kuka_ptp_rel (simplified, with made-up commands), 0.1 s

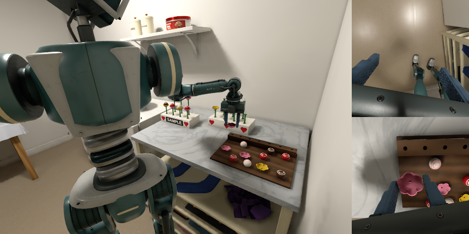R joints 60 19 103 114 -64 -99 -85, 101 -571 127, -1 1 -100, -76 -65 0, 45. L joints 82 58 -74 97 -93 100 -142, 473 317 269, 0 0 -100, 0 -100 0, 110. Torso joints 489. Base. Camera -513 -33 508, 87 -32 -38, -38 -92 -8

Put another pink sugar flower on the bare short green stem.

R: PTP_REL {A1 1.04, A2 2.72, A3 -1.98, A4 -5.51, A5 -1.38, A6 0.06, A7 5.00}
R: GRIP(43.3)
